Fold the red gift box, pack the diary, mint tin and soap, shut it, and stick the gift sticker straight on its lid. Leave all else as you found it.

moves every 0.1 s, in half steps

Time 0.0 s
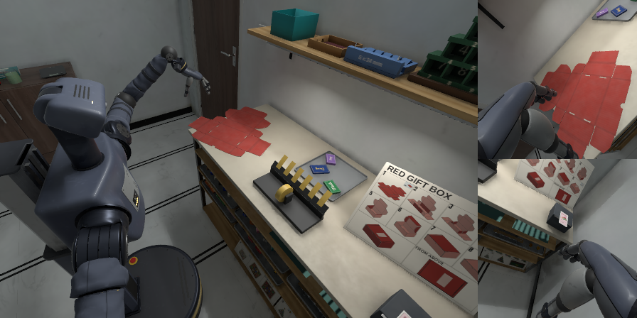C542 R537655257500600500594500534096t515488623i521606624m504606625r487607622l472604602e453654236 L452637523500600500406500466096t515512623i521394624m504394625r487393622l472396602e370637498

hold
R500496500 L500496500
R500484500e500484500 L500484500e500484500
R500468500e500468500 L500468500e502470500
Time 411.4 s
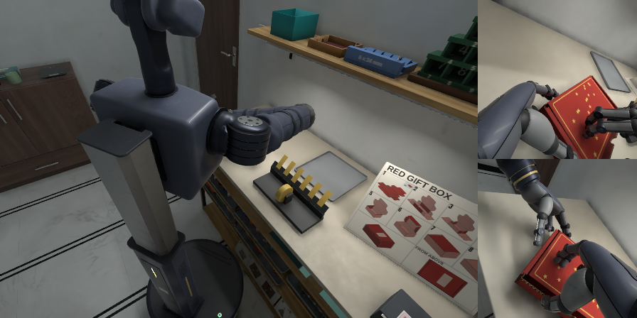C542 R496681484491600501532502595060t515509625i524584625m506584625r490540566l478539559e561608424 L496685508539542418420472447096t515512623i524399626m506394625r490460566l478460559e410637476

hold
R502512500
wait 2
Rm501508502 Li500510502
hold
R502510500
R502506500
R502500500
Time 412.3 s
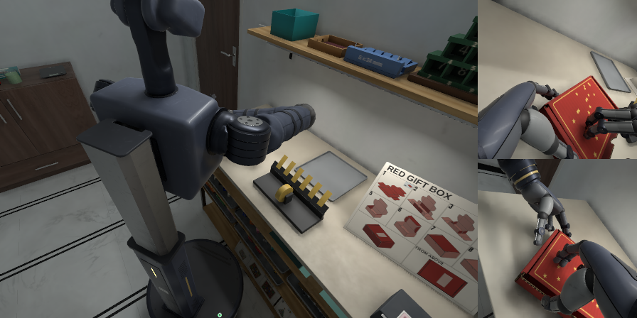C542 R496681483491600501531502595060t515509625i524584625m507585625r490540566l478539559e561608424 L496685508539542418420472447096t515512623i524399626m506394625r490460566l478460559e410637476

R502494502 Li499509502
R502486502m500506501 Li499508502
R500476500502500500500m499502500 Li500505501
R500466500504500499500m499495499 Li500501500
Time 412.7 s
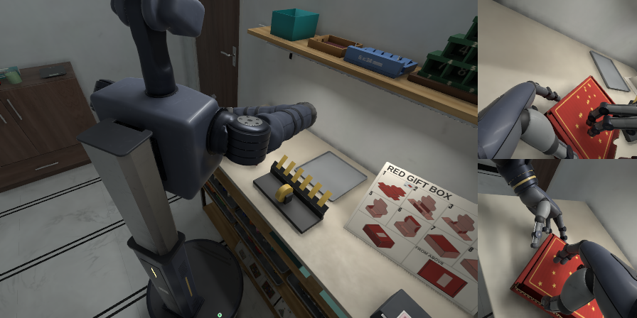C542 R496678483491600500531502595064t515509625i524584625m507592627r490540566l478539559e562606424 L496685508539542418420471448096t515512623i523408628m506394625r490460566l478460559e410637476

R500454498504500499500m499493499e508472501 L502498498i501495499
R500452498504500499500m500494499e507466503 Li501493498
R500468500m500497499e504480501 L500500500i501490498
Li500491498
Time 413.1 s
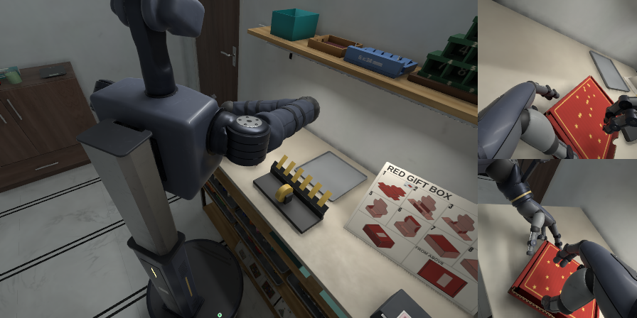C542 R496669483492600503531500595060t515509625i524584625m506585625r490540566l478539559e563601424 L496685507538542418420472448096t515512623i524398626m506394625r490460566l478460559e410637476

hold
hold
Li500499500
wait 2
Rt500498500i499503501m500496499
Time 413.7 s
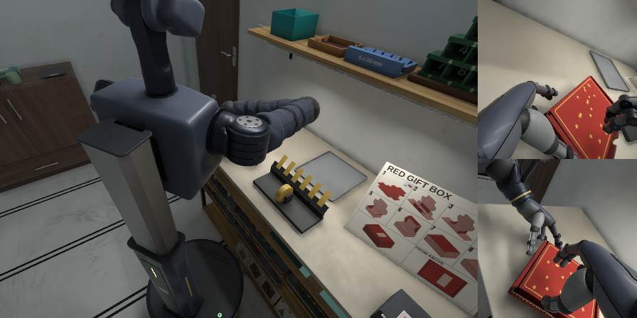C542 R496669483492600503531500595060t515509625i524584625m506584625r490540566l478539559e563601424 L496685508539542418420472448096t515512623i524395624m506394625r490460566l478460559e410637476

Rt500492501i497510501m499482491
Rt499485500i494516500m499463471
Rt500482499i494517498m500467459
Rt500487498i494511497m501480462
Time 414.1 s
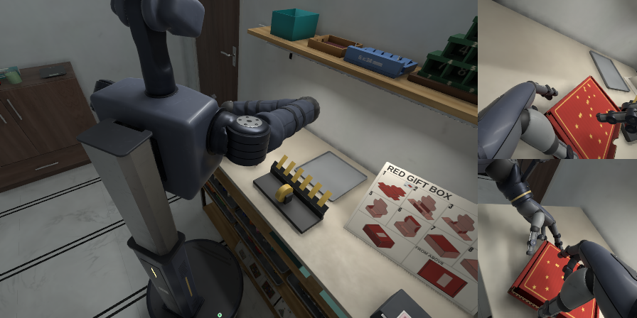C542 R496669483492600503531500595068t515492624i518603625m505546589r490540566l478539559e563601424 L496685508539542418420472448096t515512623i524394624m506394625r490460566l478460559e410637476

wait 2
Ri500502499m500500497
Rt500499500
hold
Rm500500499
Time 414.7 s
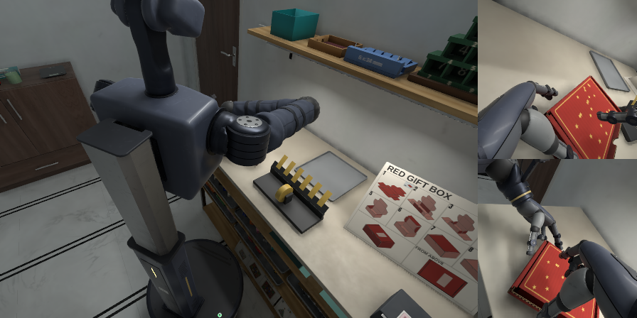C542 R496669483492600503531500595070t515488623i515601625m506544575r490540566l478539559e563601424 L496685508539542418420472448096t515512623i524394624m506394625r490460566l478460559e410637476

R506496499502500498500t500507501i500494500 L497488505t500489501i500509501m500507500
R518488501505502495500t500513501i500489500 L492456517t500483501i500515501m500512500
R531482502509504495500t500513501 L489428522508504499500t500485501i500513500m500512500
R536480501511504494500t500513500i500489499 L492416511523514495500t500488500i500511500m500512500
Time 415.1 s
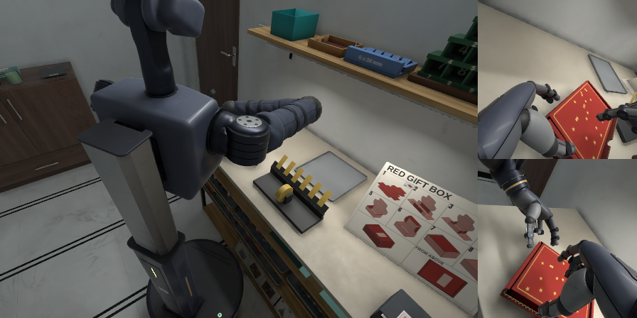C542 R500667484494600506533496594053t515499624i515591625m506544574r490540566l478539559e565600423 L495677510538543418419473448076t515497624i524409625m506405625r490460566l478460559e408634478

R538480500513502492500t500513500i500488500 L496418499537520490500i500505500m500511500
R536480501511502492500t500513500i500487500 L498428488545524487500i500505500m500505500
R536480501511504492500t500512500i500487500e518484483 L499442482547526487500i500501500m500501500e467480509
R536480501511504492500t500510500i500489500e518484483 L501456480547526487500t500492500i500504500m500502500r500500499l501500499e473484506
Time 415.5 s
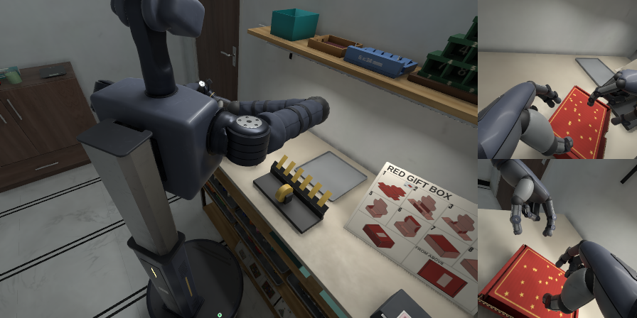C542 R508663484500599515534486593030t515514624i515576625m506544574r490540566l478539559e570598419 L494663509529564429410495458062t515491624i523415625m506413625r490460566l478460559e400630480

R536480501511502492500t500509500i500496500e519488481 L503468477547526487500t500499500i500501500m500501500r500501500l501500500e476490502
R536482501511502492500t500501500e517492481 L502476475549526487500t500501500m500502500
R536482501511504492500t501509498i501488497m500500499r500500499l501500499e519490481 L502480475549528487500t500504500r500500501
R536480501511504494500t500503500i499498500m500500501r499500500l501500500e515490482 L502486475547526487500
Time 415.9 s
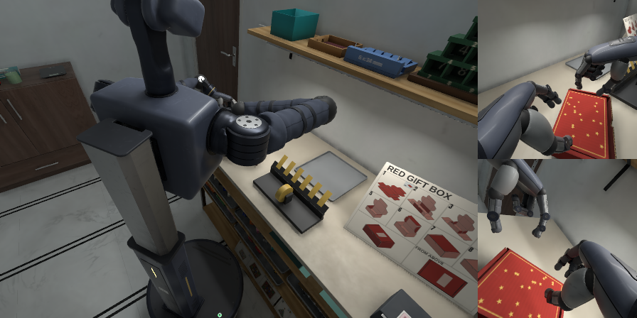C542 R516659485506597523535476591019t515522624i516569625m506543574r490540566l479539559e574595415 L494657505525584451404516478059t515490624i523416625m506415625r490460566l479460559e395628480

R537480503511504492500t501511498i501491498m500500499r500500499 L502490473547526487500
R537480503511502492500t499498501i499504502m500500501r500500501l500500501 L502492473549526487500
R536482501511502492500t499498501 L502494473549526487500
R536480501511504492500t499496501i499505501 L502494473547526487500
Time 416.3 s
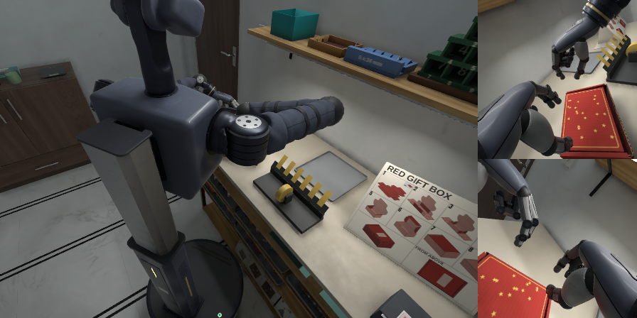C542 R524655486512594531535467588015t515526624i515568626m506543574r490540566l479539560e577594410 L495656501526594479404528505060t515490624i524416625m506415625r490460566l479460559e390629479

R530484500509504495500 L503496477539522488500
R516492502506502497500 L500498488521512493500
R504498501
hold
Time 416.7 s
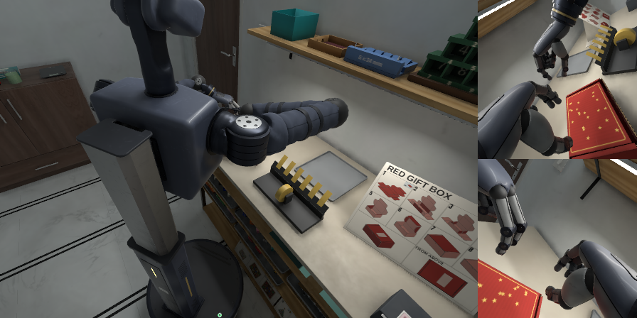C542 R528652486515593535536462585016t515525624i515569625m506543575r490540567l479539560e579594408 L495655498530595493407531520060t515490624i524416625m506415625r490460566l479460559e388629477

R500500500
hold
hold
R502498498
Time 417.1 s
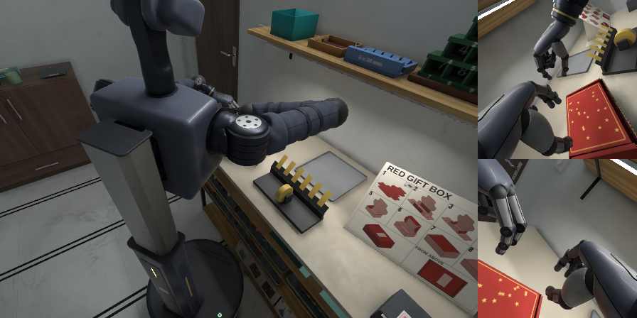C542 R528652486515593535536462585017t515525624i515569625m506543575r490540567l479539560e579594408 L495655498530595493407531520060t515490624i524416625m506415625r490460566l479460559e388630477

hold
hold
hold
R500500498 L502500498
B500500494
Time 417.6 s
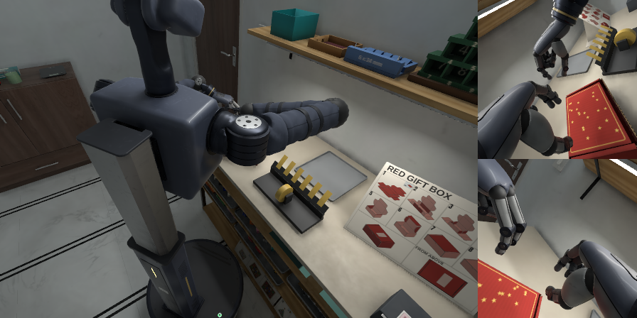C542 R529652485515593535536462585017t515525624i515569625m506543575r490540567l479539560e579593407 L495655498530595493407531520060t515490624i524416625m506415625r490460566l479460559e388630477

B500500485
B500500474
R504500497 L504500499500502502500 B500500465
B500500456
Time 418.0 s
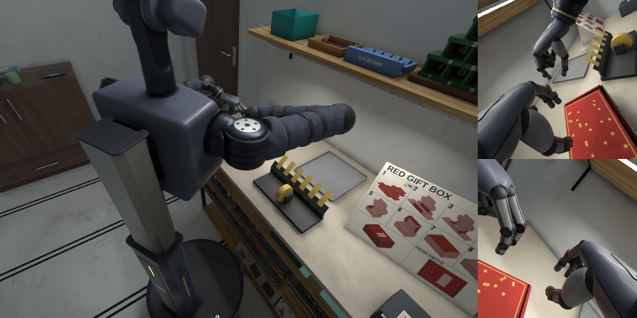C542 R536652480517593534541462583017t515525624i515569625m506543575r490540567l479539560e582593399 L504656495529595490409531526060t515490624i524416625m506415625r490460566l479460559e396630482

B500500449
B500500442
B500500435
R502500498 B500500429
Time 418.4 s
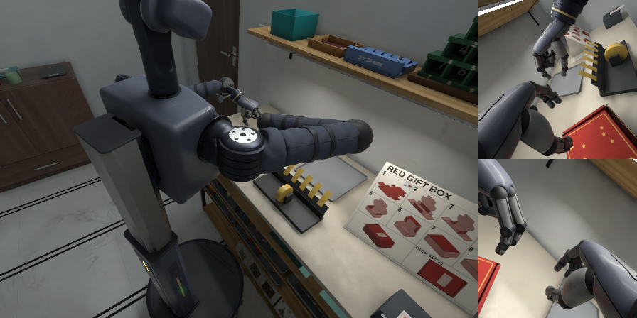C542 R556652462523593530557462573017t515525624i515569625m506543575r490540567l479539560e585593376 L527656483527595485416531544060t515490624i524416625m506415625r490460566l479460559e416629489

L502500498 B500500425
B500500422
B500500419
B500500417
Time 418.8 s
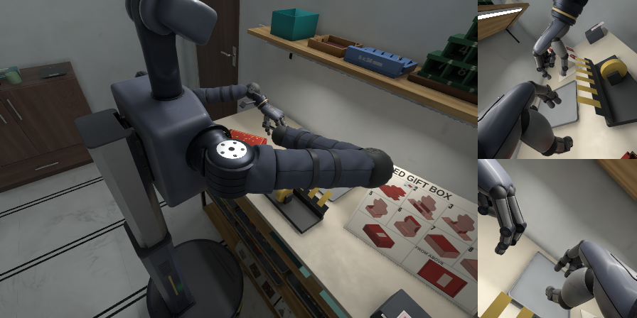C542 R573652438529593524570462560017t515525624i515569625m506543575r490540567l479539560e583593346 L549656465523595480426531560060t515490624i524416625m506415625r490460566l479460559e444629495

L500498498 B500500416
B500500417
B500500419
B500500422
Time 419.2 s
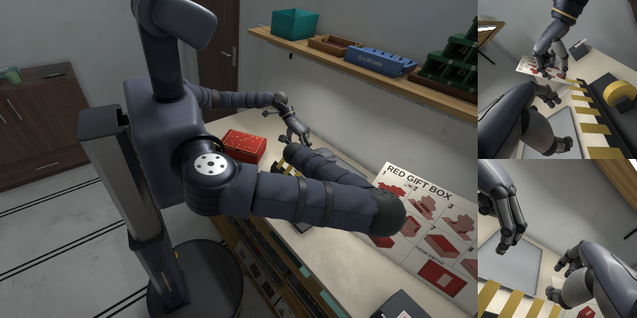C542 R587652403534593516584462539017t515525624i515569625m506543575r490540567l479539560e573593314 L571656435517595474445530578060t515490624i524416625m506415625r490460566l479460559e475629493

B500500426
L498500502500500498500 B500500430
B500500436
B500500443
